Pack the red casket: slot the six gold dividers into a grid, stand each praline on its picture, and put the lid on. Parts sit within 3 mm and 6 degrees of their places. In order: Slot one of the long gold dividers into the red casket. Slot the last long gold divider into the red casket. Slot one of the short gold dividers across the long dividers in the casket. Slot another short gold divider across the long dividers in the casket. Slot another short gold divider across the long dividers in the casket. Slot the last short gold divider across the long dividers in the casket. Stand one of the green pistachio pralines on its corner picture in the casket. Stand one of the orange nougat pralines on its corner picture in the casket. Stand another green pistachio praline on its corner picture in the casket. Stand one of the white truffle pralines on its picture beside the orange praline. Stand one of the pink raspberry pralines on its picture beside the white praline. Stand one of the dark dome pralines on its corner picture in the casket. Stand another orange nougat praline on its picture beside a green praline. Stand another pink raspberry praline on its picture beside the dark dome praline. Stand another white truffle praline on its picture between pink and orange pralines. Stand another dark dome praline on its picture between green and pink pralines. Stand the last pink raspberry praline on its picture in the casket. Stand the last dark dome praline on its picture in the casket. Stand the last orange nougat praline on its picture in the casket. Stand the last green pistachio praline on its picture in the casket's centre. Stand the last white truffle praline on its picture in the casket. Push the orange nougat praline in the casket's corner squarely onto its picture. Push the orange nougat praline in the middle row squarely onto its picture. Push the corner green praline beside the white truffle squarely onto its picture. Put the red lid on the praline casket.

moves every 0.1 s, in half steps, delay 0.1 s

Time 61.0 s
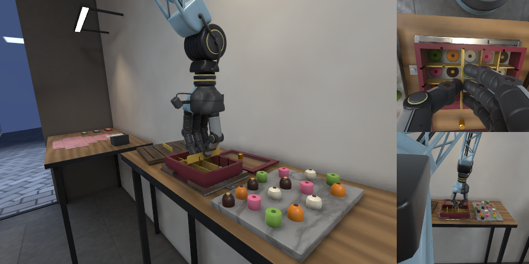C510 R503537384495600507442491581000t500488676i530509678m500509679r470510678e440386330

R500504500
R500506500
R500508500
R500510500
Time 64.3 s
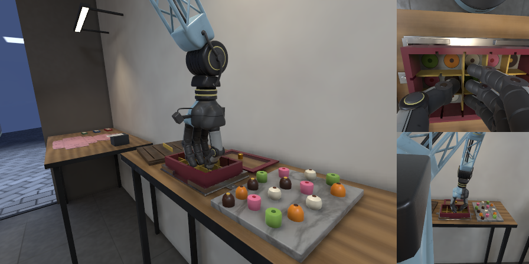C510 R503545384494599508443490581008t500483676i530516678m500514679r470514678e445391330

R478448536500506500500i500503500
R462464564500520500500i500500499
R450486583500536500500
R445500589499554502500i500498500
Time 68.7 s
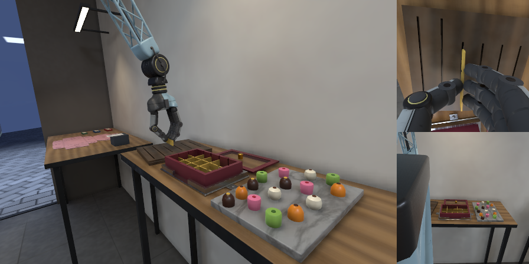C510 R466536445508600504587491549000t500488676i530510678m500510678r470510678e410375397

R551494416500456500500e526492449
R549502422499448502500e537500445
R543500430499446502500e542502434
R542498431500444500500e543504430
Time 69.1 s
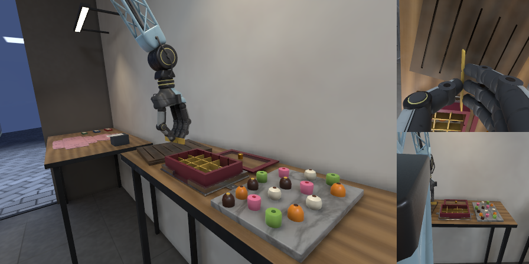C510 R476534430506600506567492574000t500488676i530510678m500510678r470510678e415373385

R542500431500442500500e541504429
R542500431500442500500e541508429
R543502433500442500500e540512427
R544502428500438500500e539514425
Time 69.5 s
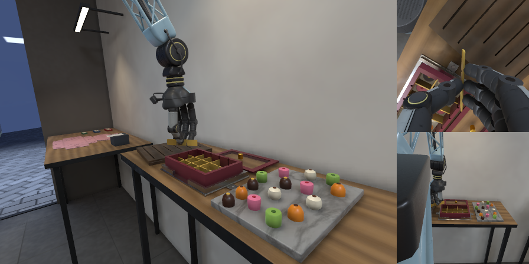C510 R484534416503600508532492594000t500488676i530510678m500510678r470510678e423373371

R545500427500436500500e539516422
R549498422500432500500e536518419
R550500417499428502500
R555500414499426502500
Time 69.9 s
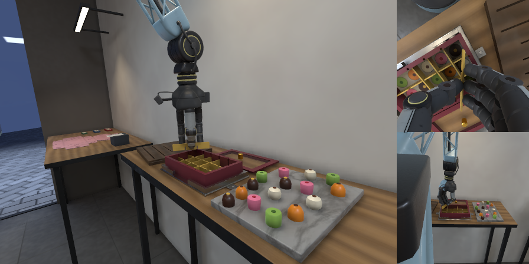C510 R494534400499600508487492599000t500488676i530510678m500510678r470510678e431376355

R555500414500432500500
R551502416500444500500
R543502430500464500500
R533506447500480500500
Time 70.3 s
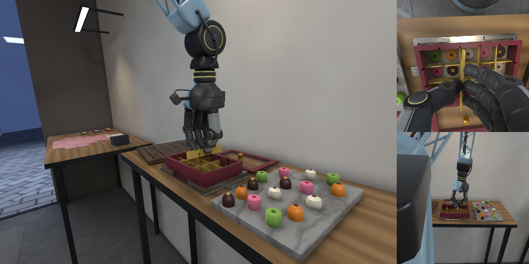C510 R504534383495600506445492583000t500488676i530510678m500510678r470510678e437382339

R521510466
R512512481
R506506492
hold
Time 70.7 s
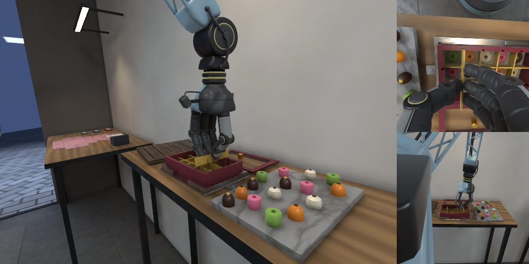C510 R509536377495600507441492580000t500488676i530510678m500510678r470510678e440385333

R498500499
hold
hold
R502502501502500501500
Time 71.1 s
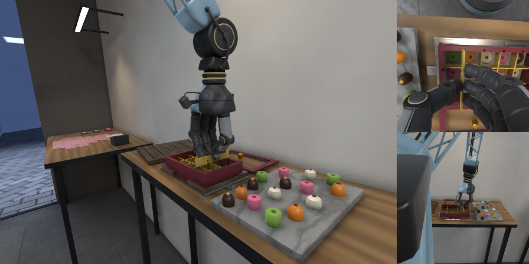C510 R508536376495600506441492581000t500488676i530510678m500510678r470510678e440385333

R502504501506500505500
R502506501508500506500
R500506500
R499504502
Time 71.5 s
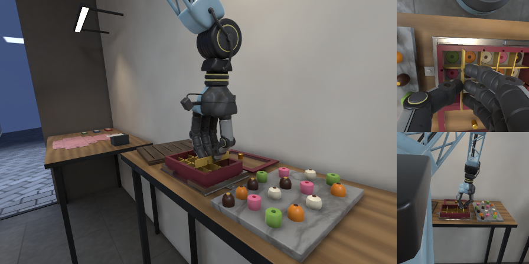C510 R509537376492599510441487580000t500488676i530510678m500510678r470510678e441387330

R499506502
R500508500
R500512500
R500508500
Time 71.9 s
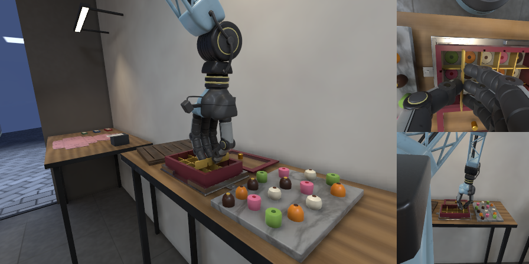C510 R509539377492599510441487580000t500488676i530510678m500510678r470510678e442388330

R500504500
hold
hold
R500504500
R500510500
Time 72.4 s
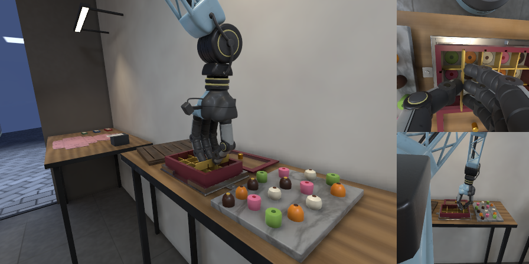C510 R509540377492599510441487580000t500488676i530510678m500510678r470510678e443388330

R500516500
R500520500
R500520500
R500518500
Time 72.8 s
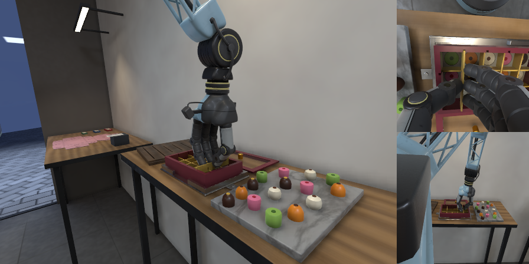C510 R509542377492599510442487580000t500488676i530510678m500510678r470510678e444390330

R500512500
R498508499t500507497i500496498m500497499r500496498
R499504502t500502499i500499499m500499499r500499499
Rt500499500i500501500m500501500r500501500
